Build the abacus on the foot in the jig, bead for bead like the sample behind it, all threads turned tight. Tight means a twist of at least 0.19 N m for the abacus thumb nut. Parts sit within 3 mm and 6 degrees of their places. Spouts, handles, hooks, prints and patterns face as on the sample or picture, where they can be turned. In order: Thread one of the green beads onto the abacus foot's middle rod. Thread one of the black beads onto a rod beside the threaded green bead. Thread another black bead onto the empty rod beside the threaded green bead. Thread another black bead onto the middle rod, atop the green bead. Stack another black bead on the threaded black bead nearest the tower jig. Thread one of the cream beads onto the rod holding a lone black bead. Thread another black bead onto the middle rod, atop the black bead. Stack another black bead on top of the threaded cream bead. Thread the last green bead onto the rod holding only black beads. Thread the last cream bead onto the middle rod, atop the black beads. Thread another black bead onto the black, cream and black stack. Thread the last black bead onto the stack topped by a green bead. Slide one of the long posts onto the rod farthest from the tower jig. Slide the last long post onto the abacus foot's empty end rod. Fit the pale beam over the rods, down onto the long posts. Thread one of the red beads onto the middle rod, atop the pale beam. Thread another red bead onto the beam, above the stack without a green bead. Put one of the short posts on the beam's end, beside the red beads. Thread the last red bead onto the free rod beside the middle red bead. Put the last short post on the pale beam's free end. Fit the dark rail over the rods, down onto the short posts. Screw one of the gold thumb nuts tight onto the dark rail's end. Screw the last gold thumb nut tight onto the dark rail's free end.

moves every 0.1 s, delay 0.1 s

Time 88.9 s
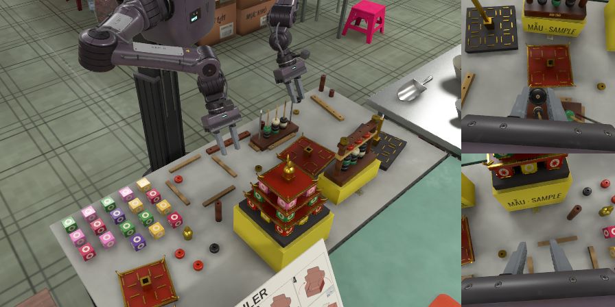C543 R499710477528587459417500445038e412625486 L557705544533586461423500436027e559621638

R484515452500502500500 L487503516
R485516452499502500500 L495502510
R485518452499502500500
R486519452
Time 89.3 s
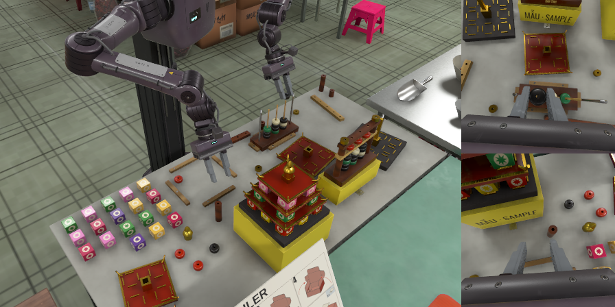C543 R493715458526587458415500447038e403629489 L550706550532587461423500437027e560621640

R487520453500502499500 L499499501
R490522454
R494524455500501500500
R499524460499501500500
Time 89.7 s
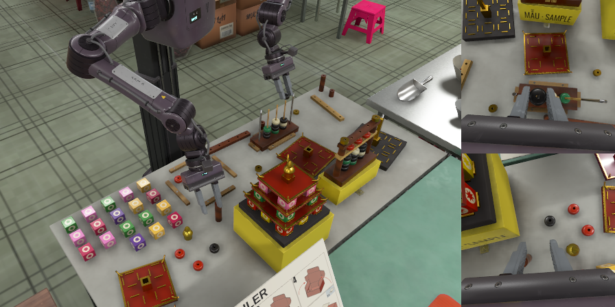C543 R487725436525587457414500450038e406630488 L550706550531587461423500437027e560621640

R503524467499501500500
R507520477
R508514487
R505506496
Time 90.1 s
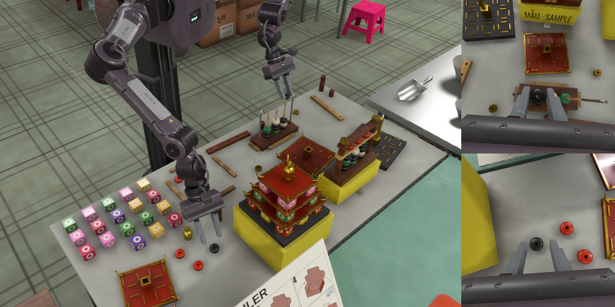C543 R487737417524587457413500451038e419633485 L550706550531587461423500437027e560621640

hold
hold
hold
hold
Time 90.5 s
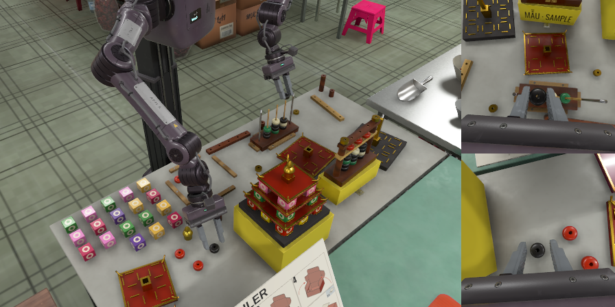C543 R488739416524587456413500451038e422634484 L550706550531587461423500437027e560621640

L500500501
R501499502 L501500502
R501498503 L501501502
L501500502
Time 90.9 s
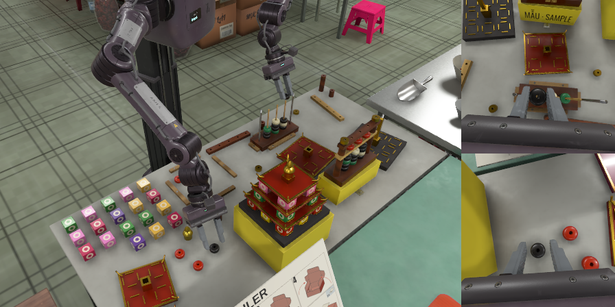C543 R488739416524587456413500451038e422634484 L550706550531587461423500437027e560621640

hold
hold
R500499502500500500508 L499500501
R500502502 L499503501
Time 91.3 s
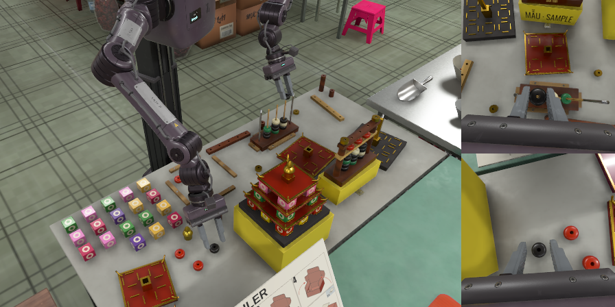C543 R489739416524587456413500451038e422634484 L551707550531587461423500437027e560621640

R499506502 L500506502
R499507501 L500507502
R499507501 L499506501
R500507502 L499507501
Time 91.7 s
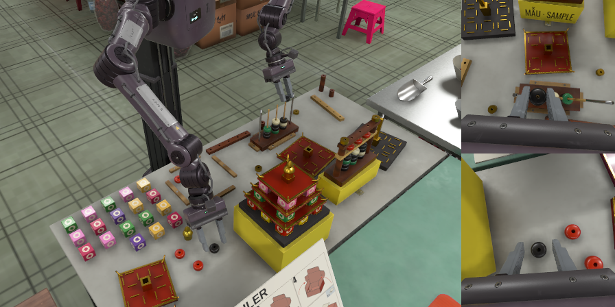C543 R489742416524587457413500451046e424635484 L551709550531587461423500437027e560623640

R499507502 L500511502
R500507502 L500519502
R500506502 L499526501
R499504501 L500531501
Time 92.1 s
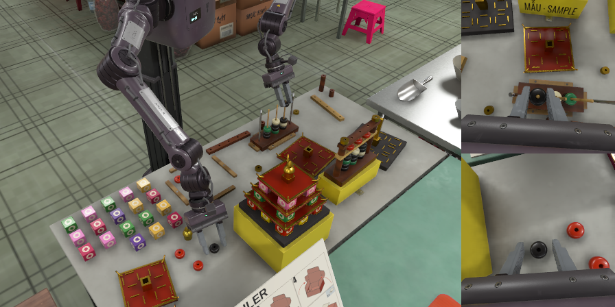C543 R489746417524587457413500451046e426637484 L551716550531587461423500437027e560626639

L500532502e498516494
L499525502
R500498502 L499516501
L499507501
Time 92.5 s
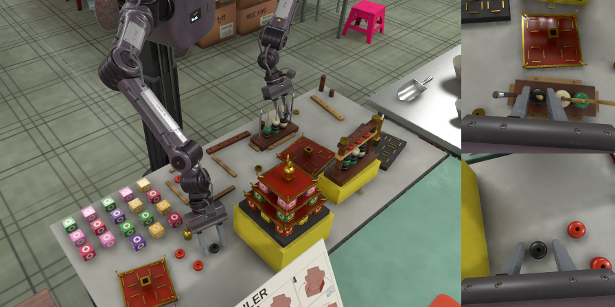C543 R489747416524587457413500451046e426638484 L551729550531587461423500436027e560633637

hold
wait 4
L500498502
hold
hold
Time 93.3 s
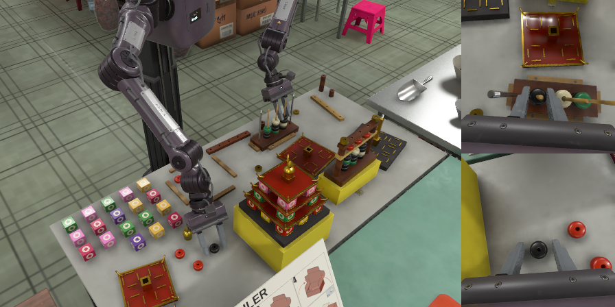C543 R489747417524587456413500451046e426638484 L551730550531587461423500437027e560634637

hold
R499498501500500500460 L499499501500501500510
R499498501500500500460 L499499501500501500504
R499499501500500500460
R500499501500500500460
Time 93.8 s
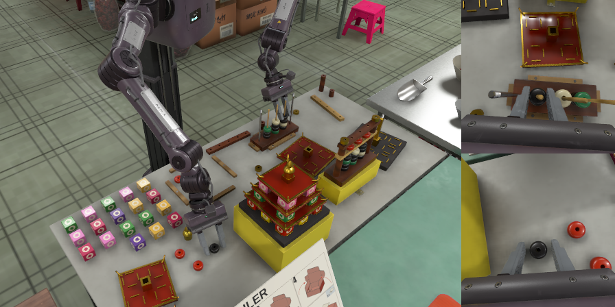C543 R489747416524587457413500451042e426637484 L551729550531587461422500437027e560633637

R500498502500500500471
hold
hold
R499499501
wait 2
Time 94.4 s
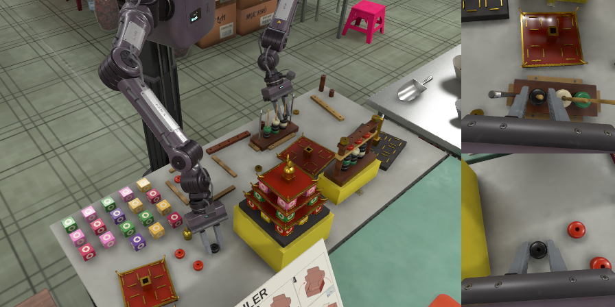C543 R489747416524587457413500451028e426638484 L551729550531587461422500437031e560633637

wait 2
R500486502 L498489504
R500473502 L495477509
R500459505 L490469520
R501452511 L488469533
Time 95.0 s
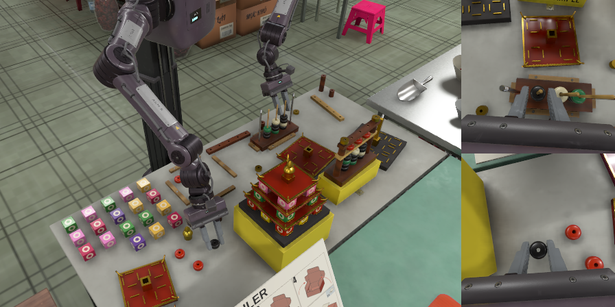C543 R489739417524587457413500451028e423635484 L549723553531587461422500437031e560631639

R506451522 L498476542
R510456531500499500500 L511487548e502487549
R514461537 L522496549
R516464539500498500500 L528501546
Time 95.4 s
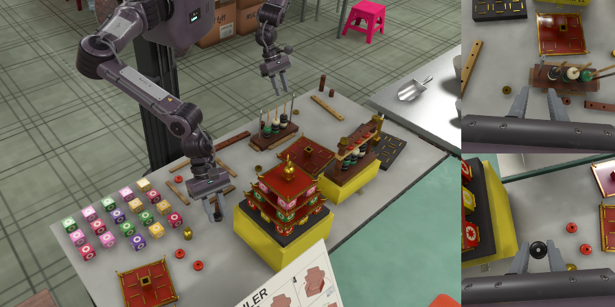C543 R491721425525587457413500450028e412630486 L549715568531587461422500437031e562624656

R517467541 L532504544
R517469543500498500500 L534505542
R518471544500498500500 L535506541
R519474544500498500500 L536507540e481502541
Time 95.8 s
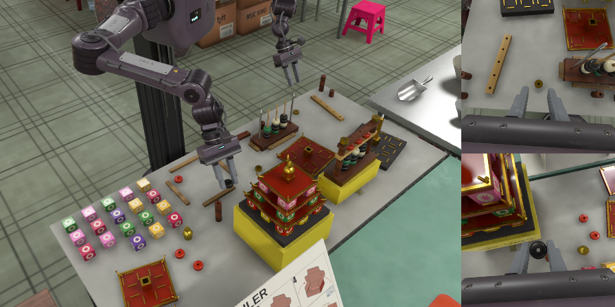C543 R499707442526586457415500448028e409628487 L563716588531587461422500437031e557625683

R521476545500498501500e521488496 L538507539
R522478546501498501500e527486495 L539507538
R524481547501498500500e530486496 L539507537
R524484547500498500500e534486497 L538507536
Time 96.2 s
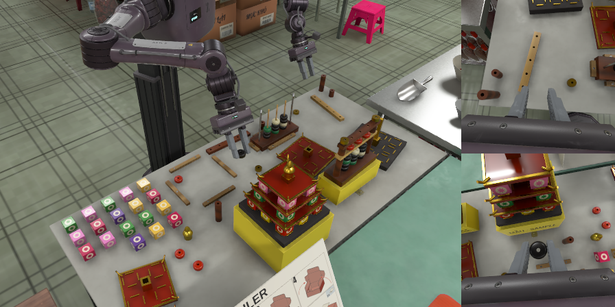C543 R509695464528587458417500445028e416623485 L582720606531587461422500437031e548627699

R524486547500498500500e539485499 L535506533e489509514
R525489548500498500500e545477503 L531506530
R525493549500498500500e547469508 L524506524
R526496548500498500500e550466514 L516502515
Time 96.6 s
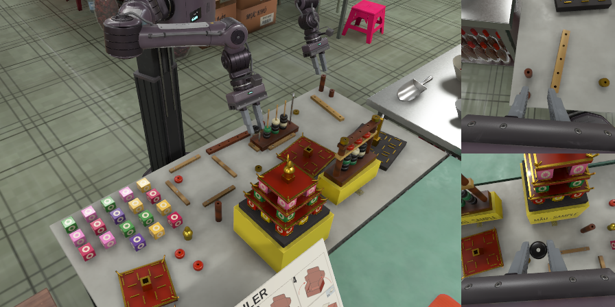C543 R520690485529586459418500442028e432616485 L597723620531587461422499437031e543630707

R525500547501498500500e551474518 L507501508
R524504548501498500500e550478522 L501499502500499499500
R523510548500498500500e550486524 L499499500
R521514547500498500500e549497524
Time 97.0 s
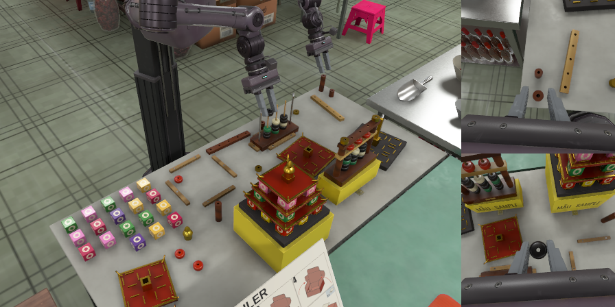C543 R531690504530587460420500440028e454603493 L600724623531587461422500437031e542630707

R516519547501498500500e545504524
R510523546501498499500e542500530
R501525542500498499500e535501528
R492522536
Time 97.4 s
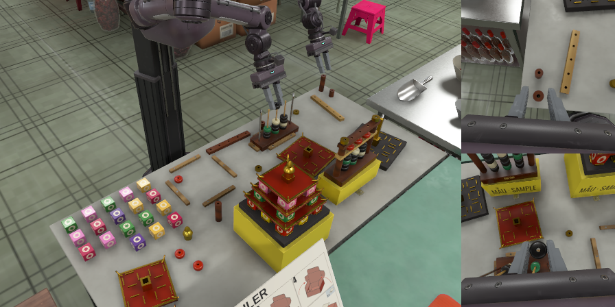C543 R539700527531587461422500438028e474602504 L601724623532587461423500437031e542630707

R488516527
R488510517
R492504507
R496501502
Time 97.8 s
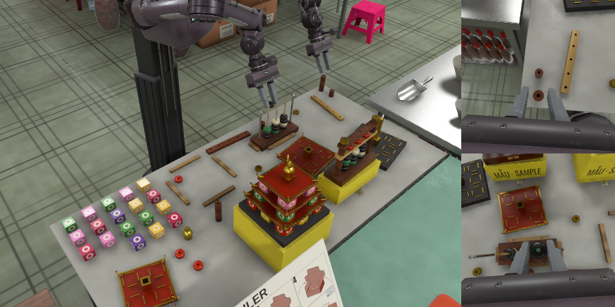C543 R535706537531586461422500437028e483605512 L600724623532586461423500437031e542630707

hold
hold
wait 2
R498499499 L498499499
R497500498 L497499498
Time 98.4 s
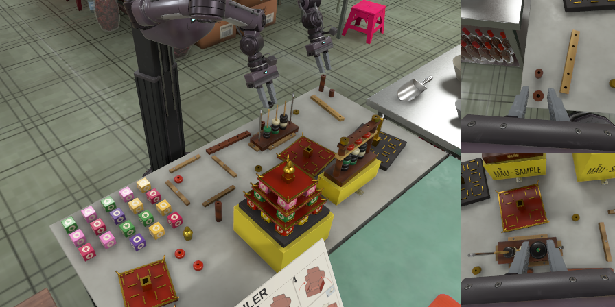C543 R535706537531587461422500437028e483605512 L600724623532587461423500437031e542630707

hold
hold
hold
R499503500 L499503500500500500507
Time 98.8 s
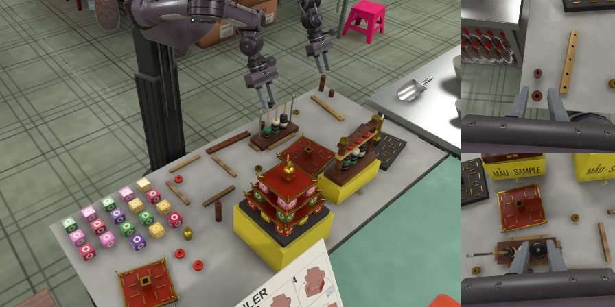C543 R534707537531586461422500437028e483605511 L600724623532587461423500437031e542630707

R499506500500499500500 L499506500
R499507500 L499508500
R499506499 L499508500
R498508499 L499509500
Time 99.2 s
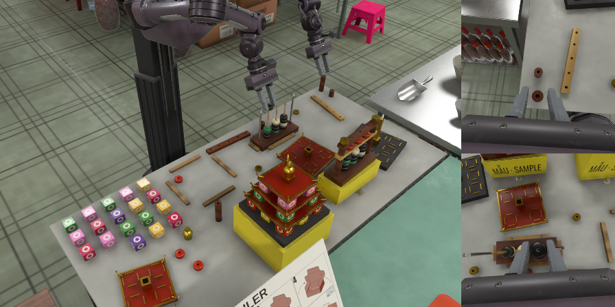C543 R534709537532587461423500437028e483607511 L600727623532587461423500437031e543630706

R498511500 L498508500
R498518500 L498508499
R499526500 L499508500
R499532500e510519505
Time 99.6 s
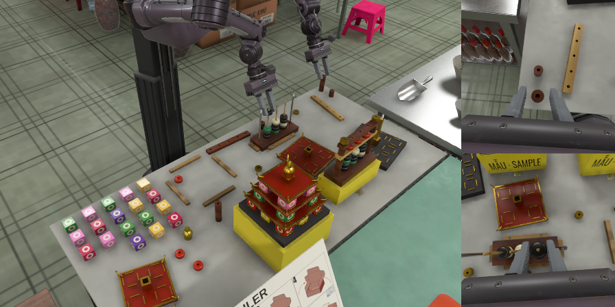C543 R534716537531587461423500437028e485610512 L600731623532587461423500437038e544631705

R499532500e510519506
R498525500
R498516500
R498507499
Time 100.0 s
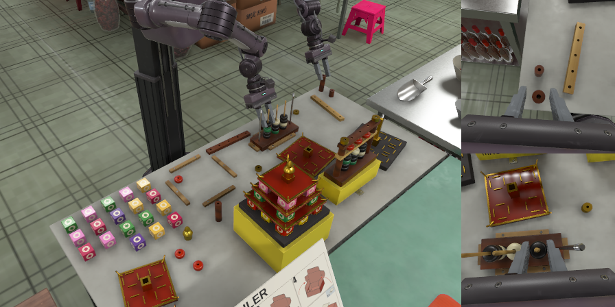C543 R534728537532586461423500437028e489618514 L600732623532587461423500437038e544631705

L498499500
hold
R499499500
R499499500500500500510 L499499500500500500462
R499499500500500500503
L499499499
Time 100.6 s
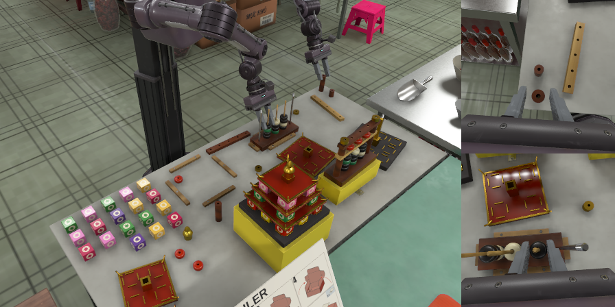C543 R534730537532587461423500437028e489620514 L600732623532587461423500437038e544631705

hold
hold
hold
hold
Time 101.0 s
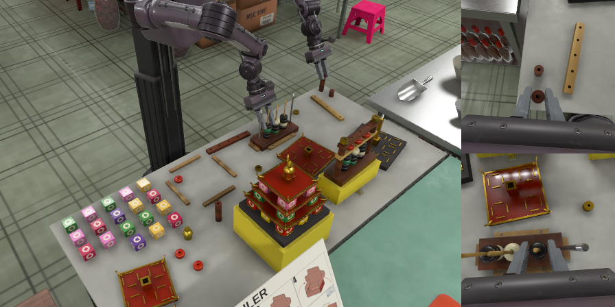C543 R534730537532587461423500437031e489620514 L600732623532587461423500437020e544631704

hold
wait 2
R496488502 L497489498
R494474505 L495477495
R488463513 L490468486
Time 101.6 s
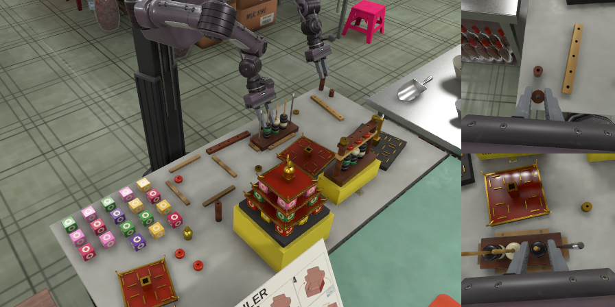C543 R534728537532587461423500437031e489618514 L600730622531587461423500437020e544631705

R482458519e498468510 L484465477
R480458516e496458515 L481466469
R480462506e488455512 L479469465
R479470485e475465493 L477472463
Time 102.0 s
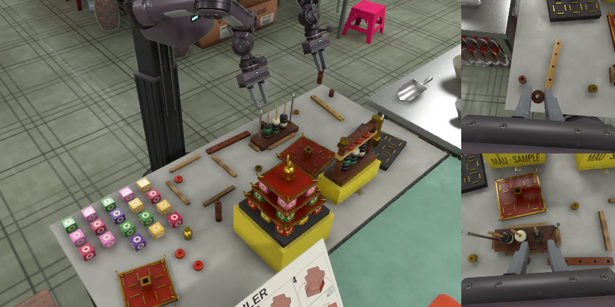C543 R528711544532586461423500436031e487604517 L594716613532586461423500437020e544628705

R479478464e463480473 L476473462
R480487452 L476473460
R481495448e450504458 L476475461
R482500448e447512459 L475475463e516484466
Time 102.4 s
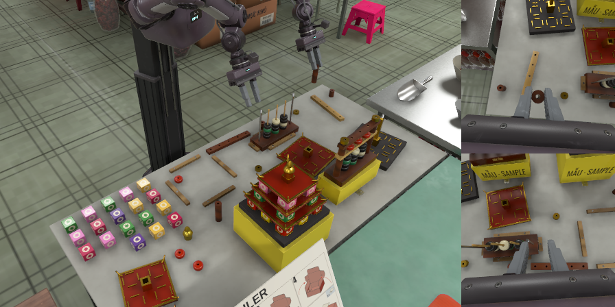C543 R519700529532587461423500437031e472594508 L583703595532587461423500437020e551624695

R483503448e442525459 L475475464
R484505449e437540461 L475475464
R483508448e433546469 L475476463
R482510448e433546480 L474478462
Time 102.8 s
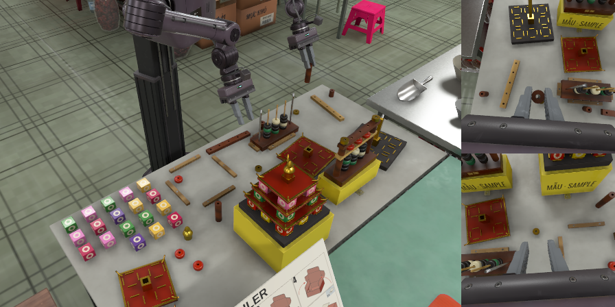C543 R512702506532587462423500436031e446605490 L573693579532587461423500437020e557617680

R482511448e439541491 L473482462
R482512449e448533499 L474488465
R483513450 L478495469
R483514451 L484501477
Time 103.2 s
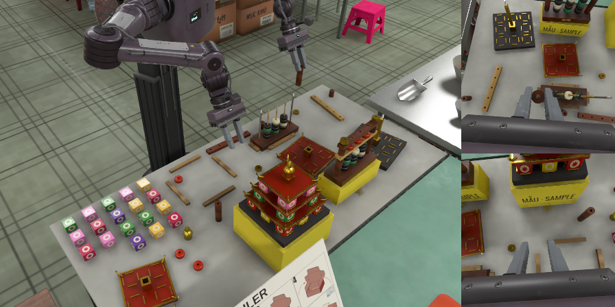C543 R504708483531587461422500437031e418622485 L562686562532587461423500437020e559610661

R483516453 L489505486
R483517454 L494505494
R483518454 L498505500
R484518457
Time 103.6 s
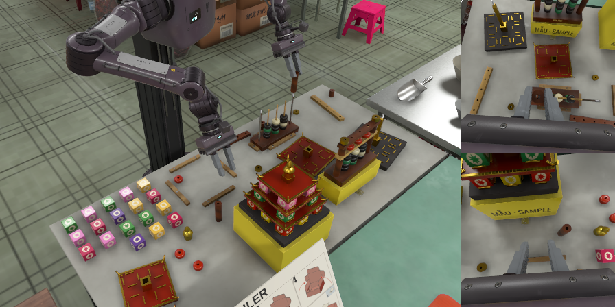C543 R497716461532587461423500437031e404629488 L558688556532587461423500437020e559610651

R486517462
R490514472
R493509482
R497504493
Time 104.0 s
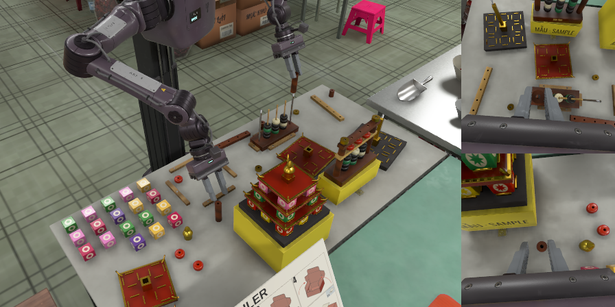C543 R492723446532587461423500437031e402630489 L558689556532587461423500437020e559611651

hold
hold
R499498501
hold
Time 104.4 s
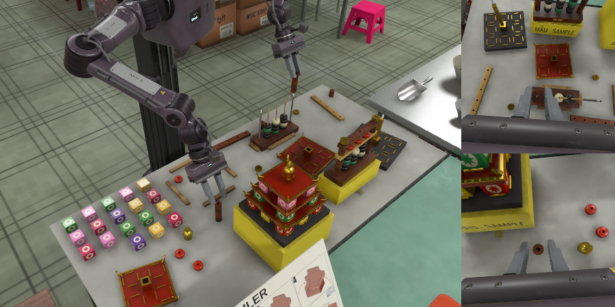C543 R491724444532587461423500436031e403630489 L558689556532587461423500437020e559611651

hold
R500499502
R501498503 L500500502
hold
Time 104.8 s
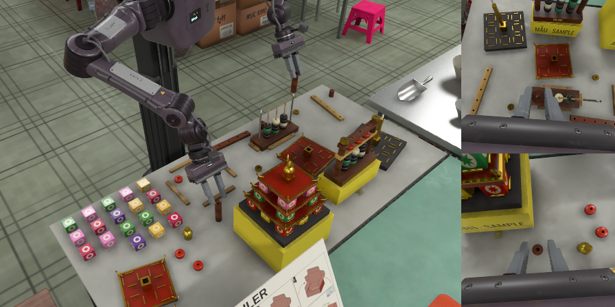C543 R491724444532587461423500437031e403630489 L558689556532587461423500437020e559611651

hold
L500499502
hold
L500500501
L500502501
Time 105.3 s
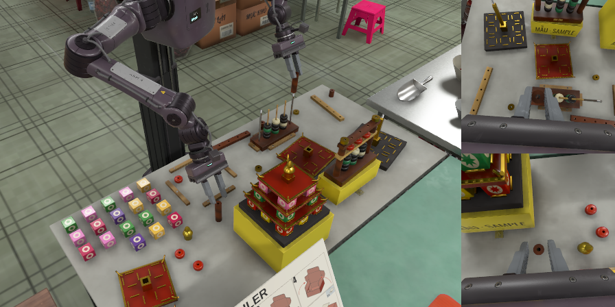C543 R491724444532587461423500437031e403630489 L558689556532587461423500437020e559611651

L500504502
L499504502
L499503502
L499503501
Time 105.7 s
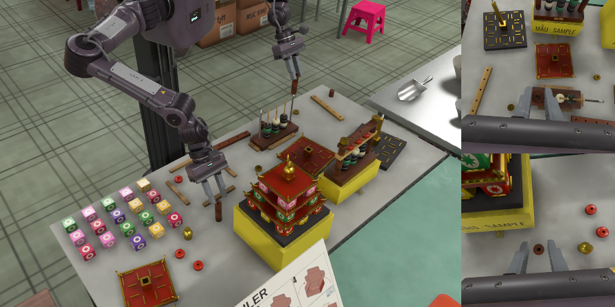C543 R491724444532587461423500437031e403630489 L558690556532587461423500437020e560612651

L499502501
hold
L500500502
hold
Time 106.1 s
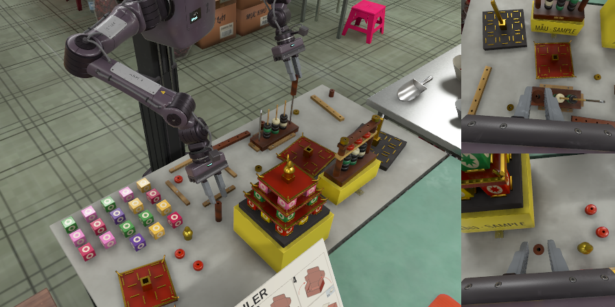C543 R491724444532587461423500437031e403630489 L558691556532587461423500437020e560612651

hold
hold
R500503501500500500507 L500501503497502500500
R500507501 L500503505495503501500
R499508502 L500504505
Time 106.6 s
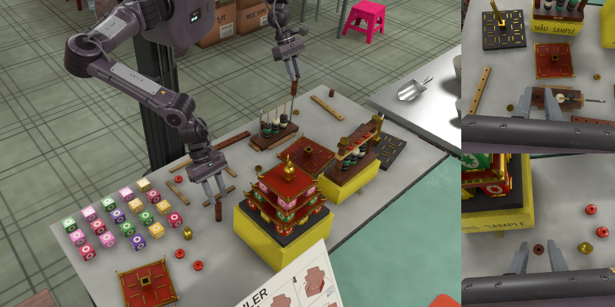C543 R491724444532586461423500437031e403630489 L558692556531586461422500437020e560613652

R499508502 L500505503
R499509501 L499507502
R500509501 L499508501
R500508501 L500512500503499499500
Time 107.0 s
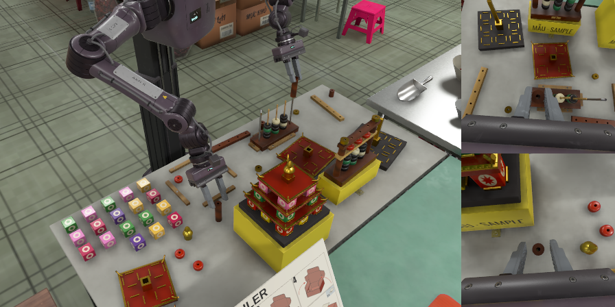C543 R491728444532587461423500437038e405631488 L558694557530585456421496439020e561615655

R500506502 L499518499504498499500
R499504502 L499527499503498499500e500508481
L500534500
L499537501500500500500
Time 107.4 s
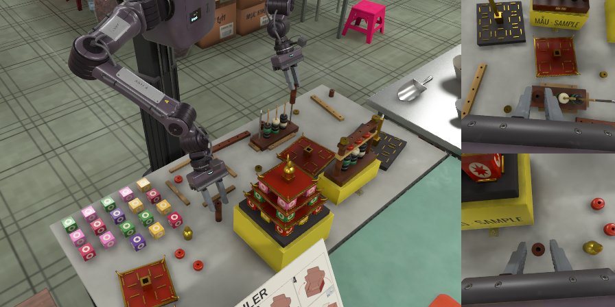C543 R491732444532587461423500437038e406631488 L558703556532587461422500437020e561618649

L499536502
L499533502
L500529502
L500521501
